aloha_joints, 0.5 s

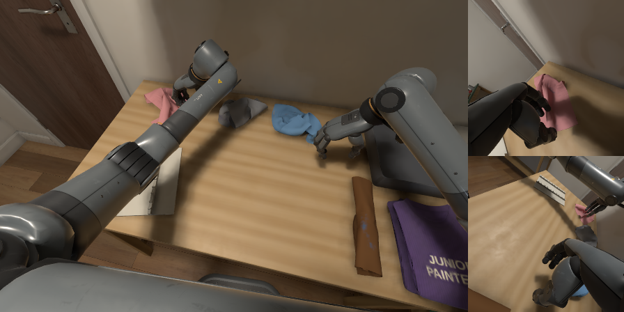R joints 24 50 -19 115 74 -94 -38, 502 -225 101, -3 -26 -97, 14 95 -26, 53, tips 17 12 124, 27 81 125, 6 81 125, -16 81 121. L joints 47 15 -27 61 -2 -103 96, 687 236 69, -1 -3 -100, -28 -96 3, 32, tips 17 -22 124, 26 -71 124, 6 -71 125, -15 -72 121. Torso joints 596. Base. Head 8 55. Camera 122 10 580, 57 8 -82, 14 -99 0
[0.827, 0.256, -0.463, 1.073, -0.027, -1.801, 1.667, 0.34, 0.017, -0.022, 0.124, 0.026, -0.071, 0.124, 0.006, -0.071, 0.125, -0.015, -0.072, 0.121, 0.419, 0.875, -0.332, 2.010, 1.291, -1.637, -0.658, 0.55, 0.017, 0.012, 0.124, 0.027, 0.081, 0.125, 0.006, 0.081, 0.125, -0.016, 0.081, 0.121, 0.596, 0.000, 0.000, 0.000, 0.139, 0.961]

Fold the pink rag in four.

[1.007, 0.174, -0.470, 0.686, 0.014, -1.709, 1.818, 0.33, 0.017, -0.022, 0.124, 0.026, -0.071, 0.124, 0.006, -0.071, 0.124, -0.015, -0.071, 0.121, 0.419, 0.875, -0.331, 2.009, 1.292, -1.637, -0.658, 0.55, 0.017, 0.012, 0.124, 0.027, 0.082, 0.125, 0.006, 0.082, 0.124, -0.016, 0.081, 0.121, 0.596, 0.000, 0.000, 0.000, 0.139, 0.961]
